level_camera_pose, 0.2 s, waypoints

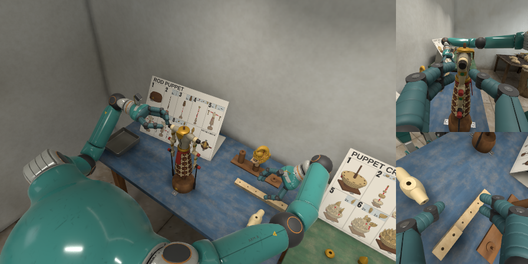R 302 867 612, -64 76 12, -13 -26 96, 58, tips 0 -38 145, 12 37 147, -12 37 147. L -104 681 765, 85 -1 -53, -53 0 -85, 22, tips 0 20 145, 12 -19 146, -12 -19 146. Base. Camera 991, 3 69 73, 100 -4 0
R575717403436576512487474596058t500500500i500500500m500500500 L474670441585499447447500415022t500500500i500500500m500500500 B500500500

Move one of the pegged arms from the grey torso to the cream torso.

R575717399441581502472477593058 L474670441585499447447500415023
